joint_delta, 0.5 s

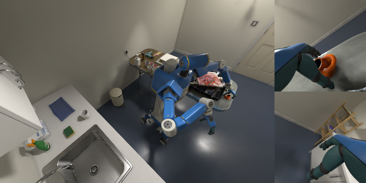R joints 63 72 -35 139 69 -111 92, 452 -207 351, 0 0 -100, 92 -38 0, 89, tips 15 -6 124, 21 98 127, 4 99 125. L joints 57 90 -110 73 115 -5 9, 488 662 30, 0 0 -100, -92 -39 0, 90, tips 15 6 125, 21 -99 125, 4 -99 125. Torso joints 602. Base. Camera 353 -816 1171, -51 41 -76, 65 76 -2

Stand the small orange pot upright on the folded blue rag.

R500500500500500500500501t500500500i500504498m499500501 L470488526486508504487499t500500499m500500500 B500500500
